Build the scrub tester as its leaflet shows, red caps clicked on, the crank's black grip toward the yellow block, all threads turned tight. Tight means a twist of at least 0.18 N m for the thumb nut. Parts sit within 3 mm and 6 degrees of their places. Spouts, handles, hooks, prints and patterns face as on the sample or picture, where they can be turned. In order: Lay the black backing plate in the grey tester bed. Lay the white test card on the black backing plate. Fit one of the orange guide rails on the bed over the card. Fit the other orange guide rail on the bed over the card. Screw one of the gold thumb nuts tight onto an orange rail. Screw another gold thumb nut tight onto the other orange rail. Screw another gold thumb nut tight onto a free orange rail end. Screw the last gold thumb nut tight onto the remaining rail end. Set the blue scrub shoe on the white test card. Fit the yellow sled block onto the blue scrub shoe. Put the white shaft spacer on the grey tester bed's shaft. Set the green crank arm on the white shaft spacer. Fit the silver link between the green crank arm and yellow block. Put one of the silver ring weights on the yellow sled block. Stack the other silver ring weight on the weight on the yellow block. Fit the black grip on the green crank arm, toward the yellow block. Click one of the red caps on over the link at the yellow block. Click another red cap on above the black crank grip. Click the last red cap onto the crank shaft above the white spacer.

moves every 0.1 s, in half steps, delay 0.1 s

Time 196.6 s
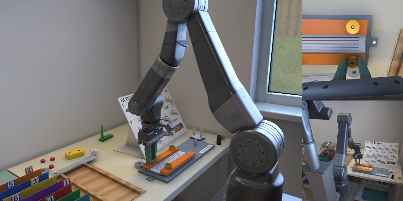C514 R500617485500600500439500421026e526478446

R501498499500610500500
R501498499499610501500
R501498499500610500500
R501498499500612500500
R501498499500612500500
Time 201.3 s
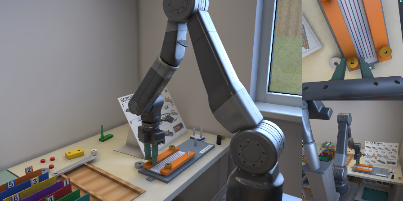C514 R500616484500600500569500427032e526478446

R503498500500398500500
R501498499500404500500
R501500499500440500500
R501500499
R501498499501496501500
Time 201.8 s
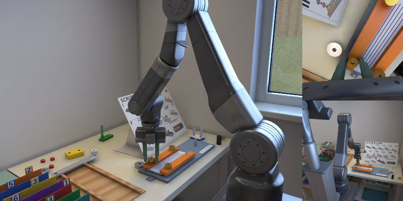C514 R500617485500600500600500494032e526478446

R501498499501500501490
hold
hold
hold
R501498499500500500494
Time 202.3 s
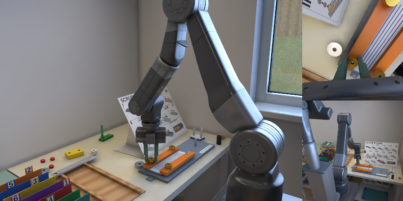C514 R500617485500600501600500494025e526478446

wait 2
R501500499499542501500
R501500499499586501500
R501500499500600500500
R501500499500600500500
R501500499500602500500
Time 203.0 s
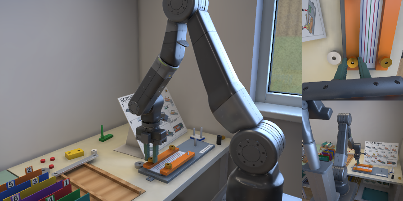C514 R500617485500600500579500439025e526478446

R501500499500602500500
R501500499500602500500
R501498499499602501500
R501500499499602501500
R501500499499602501500
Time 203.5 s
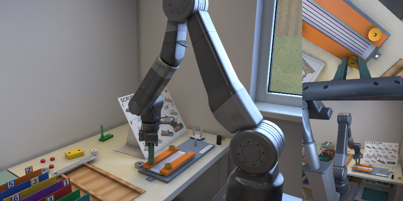C514 R500617485500600500495500400025e526478446

R501498499499600501500
R501498499499600501500
R501498499499602501500
R501498499499602501500
R501498499499602501500
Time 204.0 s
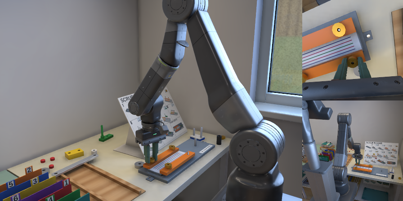C514 R500617484500600501415500447025e526478446

R501498499499602501500
R501498499499602501500
R501498499500602500500
R501498499500602500500
R501498499500602500500
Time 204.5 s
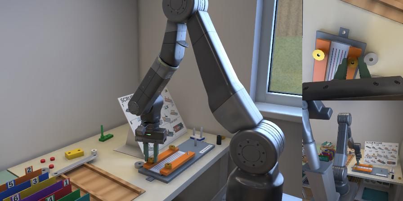C514 R500617484500600500408500539025e526478446

R501498499500602500500
R501500499500598500500
R503500500500564500500
R503500500500526500504
hold
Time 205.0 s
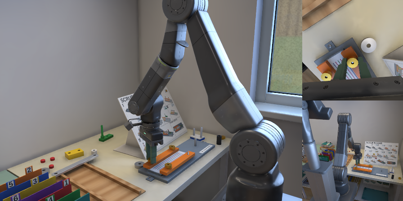C514 R500617485500600500457500590026e526478446

hold
R501498499501502501504
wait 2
R501498499500548500500
R501498499500586500500
R501500499500564500500
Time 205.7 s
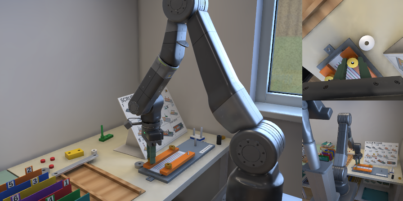C514 R500617484500600500480500598025e526478446

R501500499500524500500
R501500499500508500504
hold
R501500499500504500510
R501500499500504500509
hold
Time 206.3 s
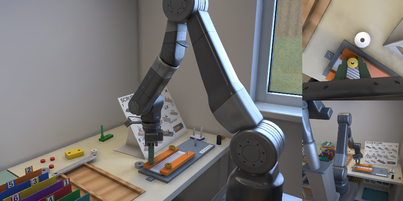C514 R500617484500600500497500600024e526478446

hold
hold
hold
hold
hold
R504476501
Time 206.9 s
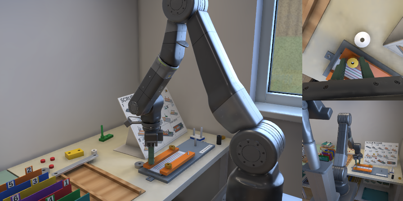C514 R500617484500600500499500600033e526478446

R510454507501498499500
R531448526504494496500
R555456547504490493506
R573470562504486490500
R581484569504486490500
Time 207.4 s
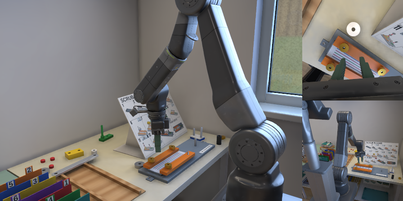C514 R509606492503600502493498600033e535474444

R582492571506486492500
R583496572507486490500
R585500571506486489500
R583502572506486489500
R583502572506486489500
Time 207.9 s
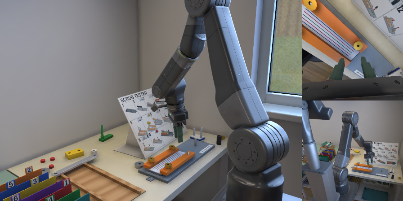C514 R531605512512599507480495598039e543474452

R583502572503486489500
R583504572503486489500
R583504572506486489500
R582502571506486489500
R583502569503486489500
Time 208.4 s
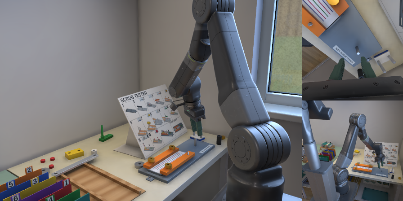C514 R554606532520597513467495594039e549478465

R583504572503486489500
R583506572504488487500
R581510569504488487500
R579516568503486489500
R573528565503486489500
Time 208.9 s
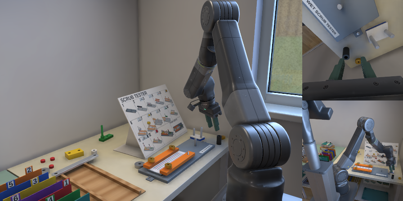C514 R577608551528594517455497589039e557484477

R565536557503488489500
R545542540501490490500
R524542521501492493500
R508526508
hold
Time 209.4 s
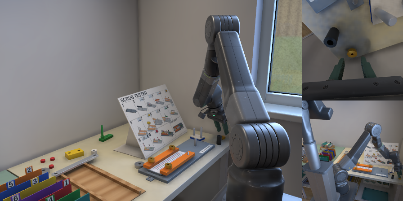C514 R590618563534592521447500585039e563495490

R500498497
hold
hold
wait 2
R499498496501500499500
hold
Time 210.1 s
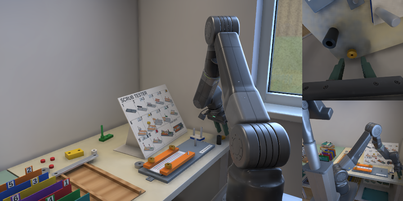C514 R590618563534592521447500585039e563495491

hold
hold
R503512500
R506526500
R504530499
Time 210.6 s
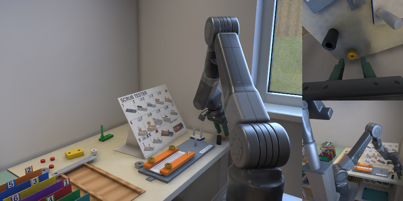C514 R590620563534591522447500585039e563496492

R500522497
R499512499
hold
hold
R500496497500500500461
hold
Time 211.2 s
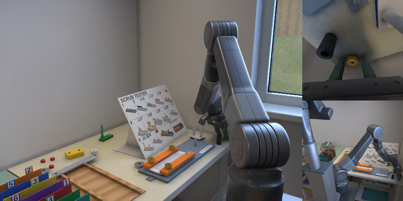C514 R590625563534591522447500585039e563499495

R500498497
hold
hold
hold
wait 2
R500486497499496501500
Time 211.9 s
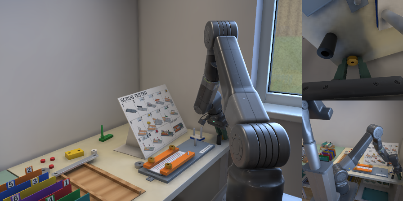C514 R590624563535591521447500585025e563499494

R500470497499492501500
R496460496496484501500
R492456492493476504500
R487456484490472504500
R483456477492470503500
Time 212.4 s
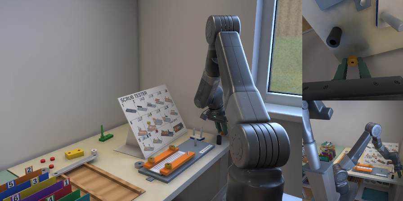C514 R589617562530593522437502578025e564494490

R476462470493468504500
R472468466493468504500
R469476463493468504500
R468482459493468504500
R468484459494468506500
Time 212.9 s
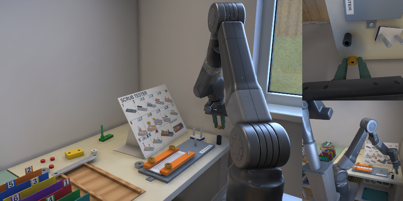C514 R582608555520595523417504555025e563485479

R468488459496468504500
R466492458496468504500
R465494459496466504500
R465496459497466503500
R465498456499468504500
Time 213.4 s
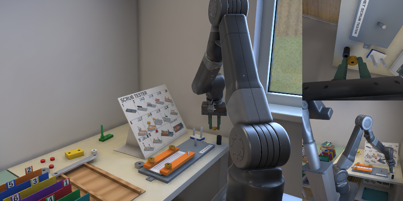C514 R573605544509597523404502527025e562479470

R466498458499468504500
R466500458499468504500
R465502459501466504500
R466502458501466504500
R466502458501468504500
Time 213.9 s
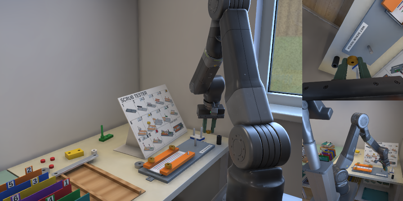C514 R563606533498597524400499495025e561475463

R463502458503468503500
R463502458504468504500
R466502458504468504500
R466502458504466504500
R466504458504466504500
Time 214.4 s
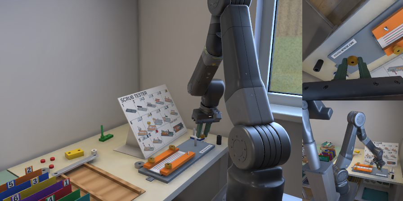C514 R554607522487596525406497465025e559472457

R465504459506468503500
R466504458507468504500
R466504458507468504500
R466506458508468503500
R468506462508470503500
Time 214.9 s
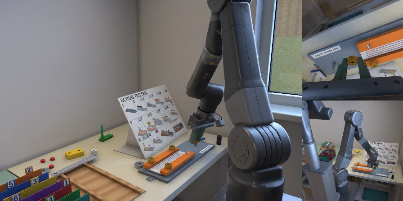C514 R545608510476594525422497438025e558471453

R470508465507472504500
R476508473506476503500
R484508482506484503500
R493506490504492501500
hold
